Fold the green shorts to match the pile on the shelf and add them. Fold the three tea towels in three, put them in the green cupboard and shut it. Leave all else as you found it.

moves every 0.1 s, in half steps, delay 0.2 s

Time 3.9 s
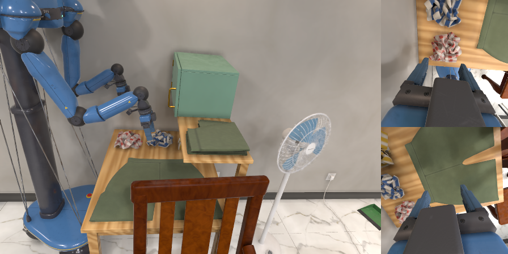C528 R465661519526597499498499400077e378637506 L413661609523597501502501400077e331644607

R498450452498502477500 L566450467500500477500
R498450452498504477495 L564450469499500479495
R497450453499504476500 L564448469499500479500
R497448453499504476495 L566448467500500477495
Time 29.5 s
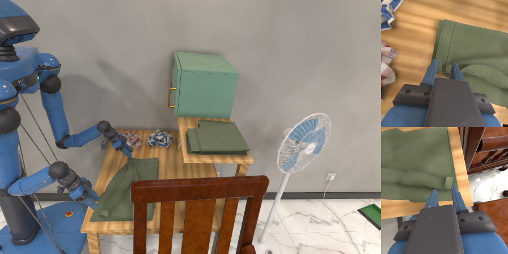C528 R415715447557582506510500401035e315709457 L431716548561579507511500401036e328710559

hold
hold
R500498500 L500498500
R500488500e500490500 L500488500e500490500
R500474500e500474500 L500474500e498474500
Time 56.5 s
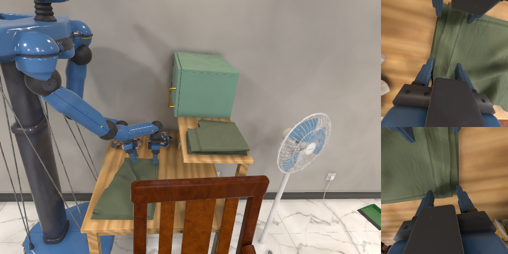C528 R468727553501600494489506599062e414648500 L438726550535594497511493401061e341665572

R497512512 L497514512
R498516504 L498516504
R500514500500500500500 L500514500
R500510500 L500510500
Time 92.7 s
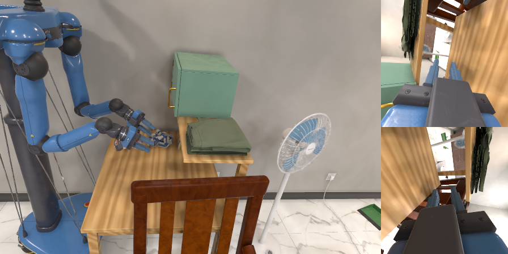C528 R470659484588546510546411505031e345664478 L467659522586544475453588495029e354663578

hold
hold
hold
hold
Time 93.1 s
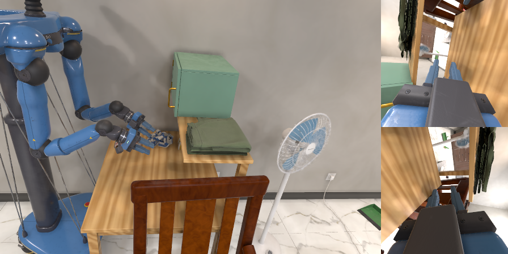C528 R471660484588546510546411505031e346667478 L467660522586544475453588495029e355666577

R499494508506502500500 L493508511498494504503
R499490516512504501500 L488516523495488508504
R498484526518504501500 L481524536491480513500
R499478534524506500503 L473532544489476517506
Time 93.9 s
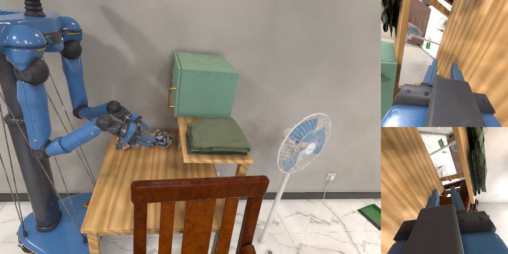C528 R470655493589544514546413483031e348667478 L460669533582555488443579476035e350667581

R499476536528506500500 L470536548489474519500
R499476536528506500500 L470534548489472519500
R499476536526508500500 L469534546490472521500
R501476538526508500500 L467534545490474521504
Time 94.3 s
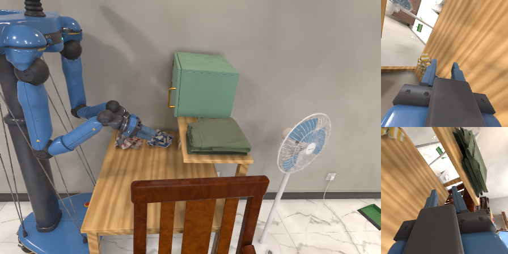C528 R470650501589541519545419463037e350667477 L453677544575566500440567457039e346667583

R501478540526506500500 L467532545487474519500
R501478542526506500504 L465532545487472519500
R503478542526504500500 L463534547489472517500
R503478544526504500500 L461534547487472515500
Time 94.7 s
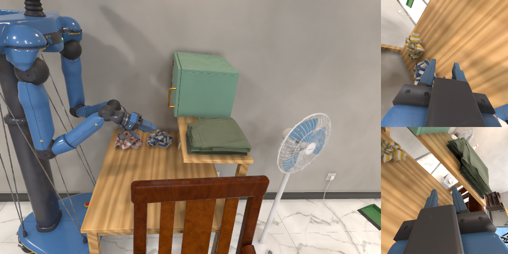C528 R470645510591537521542428445037e352667478 L446684554563577507441554439043e343667585

R504480548528502502500 L459534547485472511500
R504480550528500504505 L457534547485472509503
R504478552528500504500 L456534549483472507500
R506478552528500504500 L455534547483470507504
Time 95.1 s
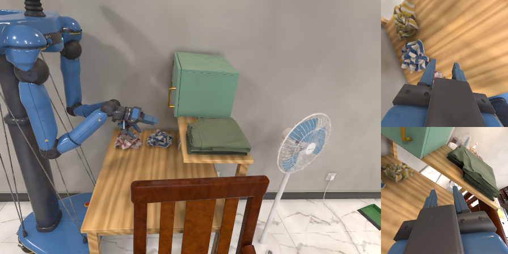C528 R471640520591533527541442430042e356667479 L437692565553584511452540422043e337667588

R506478554528498504500 L455534545484470507500
R508480556528498504500 L453532546484472507500
R508480556528500504503 L453532546483472509500
R508478556528500504500 L453534546483470509500
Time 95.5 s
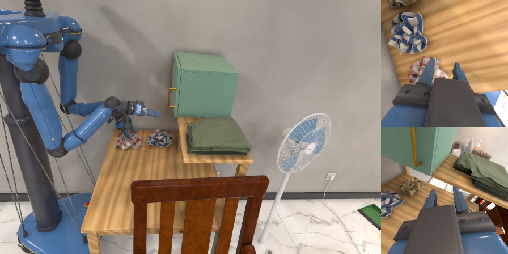C528 R472635532590529534543460419042e362666482 L427700575545589511469527409047e327665590

R508478556528500504500 L453534546484470507500
R508480556528500504500 L453532546484472507503
R506480554528500504500 L453532546483472507500
R506480552526500504500 L455532543484472507500
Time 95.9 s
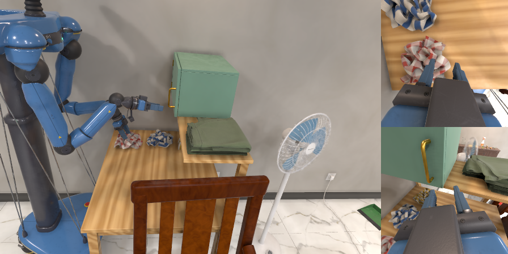C528 R474631544589524539544480412045e368665487 L416707586537592508490513401047e317663588

R507482544522500502500 L465526535488478507500
R504488530516500501500 L476518526490484505500
R501494516 L487508513
L494502504
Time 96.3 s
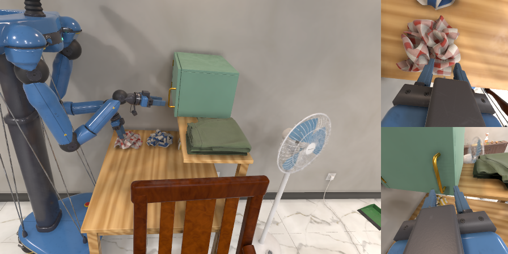C528 R476627555589518543544498410045e372664492 L408713594531595504508501400050e310661581

hold
R500500498 L500500500500498500500
hold
hold
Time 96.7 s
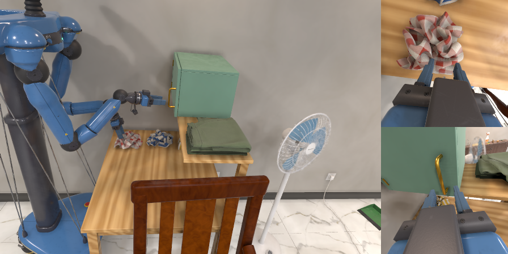C528 R476626556589517543544500410045e373664492 L406714595531595503510500401050e310660579

hold
hold
R506498504
R517498509502504500494
R525496514502508498500
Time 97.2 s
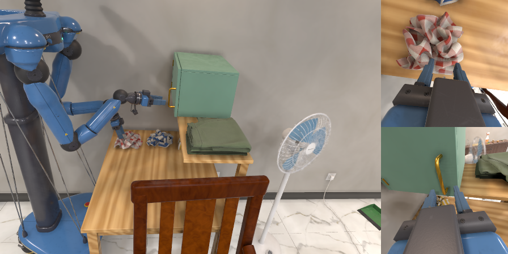C528 R476626556589517543544500410045e373664492 L407714595531595503511500401050e310660579

R532496520502508498490
R534496522502508498500
R532496520500508498497
R525496514500506498500
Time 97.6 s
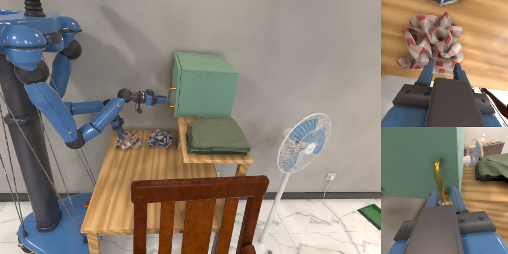C528 R483625560591515538538500408035e378662497 L407714595531595503511500401050e310660579

R517498509502506498500
R508498505
R502498502
hold
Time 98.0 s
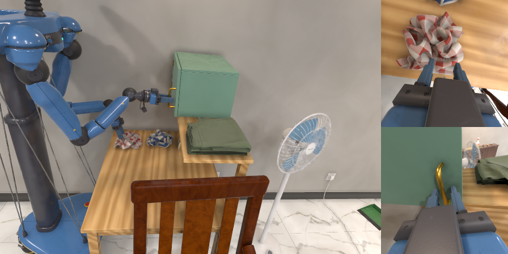C528 R488625563593514534534500406032e381660500 L407714595531595503511500401050e310660579

R500500500500500500468
hold
hold
hold
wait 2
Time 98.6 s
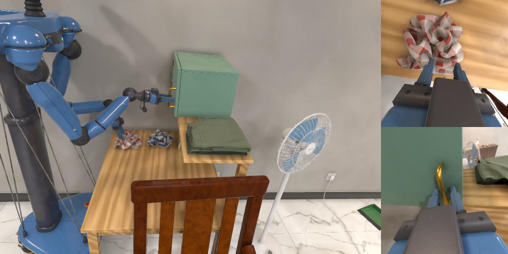C528 R488625563593514534534500406015e381660500 L407714595531595503511500401050e310660579

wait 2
R496500498
R494500498
R490500497
R484500497
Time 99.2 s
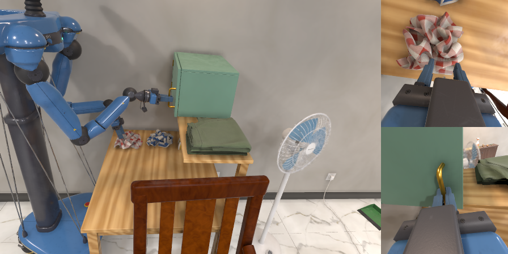C528 R488625563593514534534500406010e381660500 L407714596531595503511500401050e310660579

R480500498
R474500498
R472500498
R474500498
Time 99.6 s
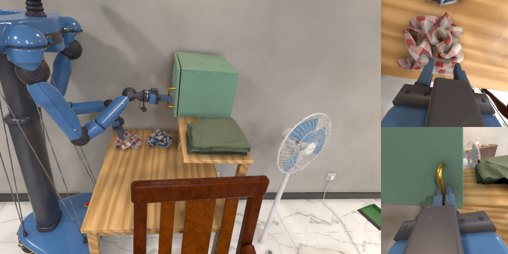C528 R486625563593514533534500406010e380660500 L407714596531595503511500401050e310660579

R474500500
R470500500
R462500501
R456500503
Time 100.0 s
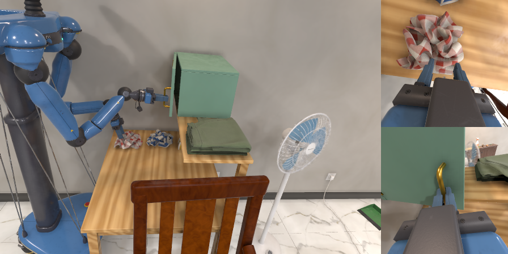C528 R479625563593514533534500406010e375662498 L406714596531595503511500401050e310660579

R454500505
R452500506 L500498498
R452500508
R453500510
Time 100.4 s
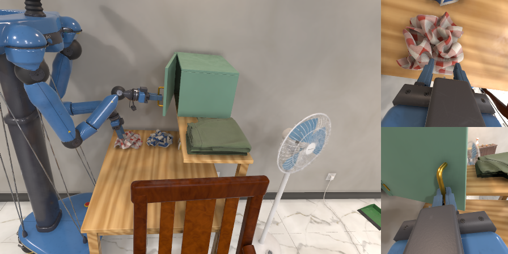C528 R470625564593514533534501406010e370664497 L407714596531595503511500401050e310660579

R451500512
R453500514
R461500511
R473500508498498500500
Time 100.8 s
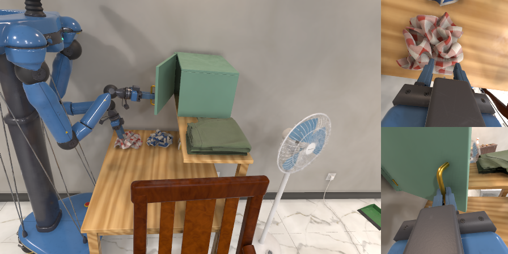C528 R460625567593514533534501406010e367664496 L407714595531595503511500401050e310660579

R486500503
hold
hold
R498500498498500500514
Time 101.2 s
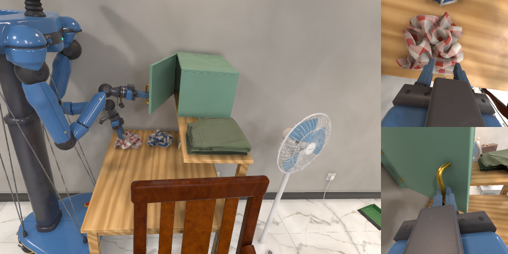C528 R454625569593514534534501406010e365665495 L407714595531595503511500401050e310660579

hold
hold
hold
hold
R502498500
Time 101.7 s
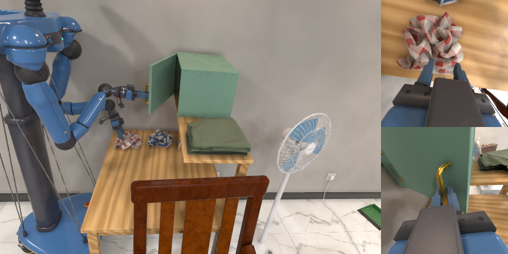C528 R454625569593514534534500406024e365665495 L407714595531595503511500401050e310660579

R500498500500498500500
R492498497500496500500
R481498489500494500500
R471496482500490500500
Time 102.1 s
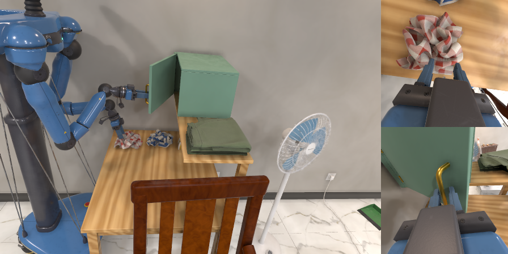C528 R454625569593514535535500406024e364665494 L407714595531595503511500401050e310660579

R464494475500486500496
R471490460500480500500
R482486447500474500490
R491484438502470498500
